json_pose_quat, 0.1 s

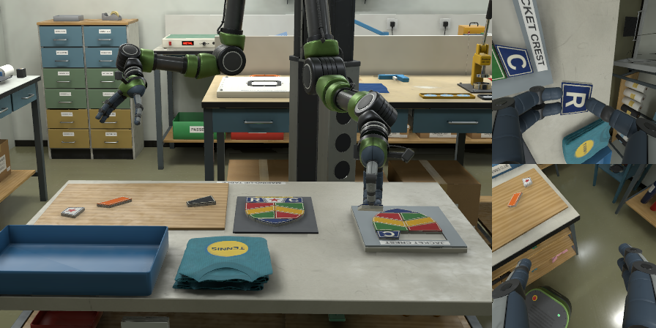R 542 -150 998, 54 36 -76, 52 -85 -2, 126, tips 0 -75 146, 12 74 147, -12 74 147. L 296 798 960, 27 35 -90, 59 67 44, 30, tips 0 24 129, 12 -23 131, -12 -23 131. Base. Camera 1155 1859 1435, -45 -85 -27, -88 47 0
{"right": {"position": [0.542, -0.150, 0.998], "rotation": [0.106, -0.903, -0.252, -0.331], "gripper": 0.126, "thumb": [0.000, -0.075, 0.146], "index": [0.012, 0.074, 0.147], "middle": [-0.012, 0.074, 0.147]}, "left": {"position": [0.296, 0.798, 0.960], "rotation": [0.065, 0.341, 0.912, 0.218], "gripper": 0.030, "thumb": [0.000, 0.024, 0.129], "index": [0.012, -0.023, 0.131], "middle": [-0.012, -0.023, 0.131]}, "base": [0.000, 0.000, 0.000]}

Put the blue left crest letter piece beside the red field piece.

{"left": {"position": [0.224, 0.816, 0.948], "rotation": [0.029, 0.315, 0.939, 0.137], "gripper": 0.015, "thumb": [0.000, 0.019, 0.126], "index": [0.012, -0.020, 0.129], "middle": [-0.012, -0.020, 0.129]}}
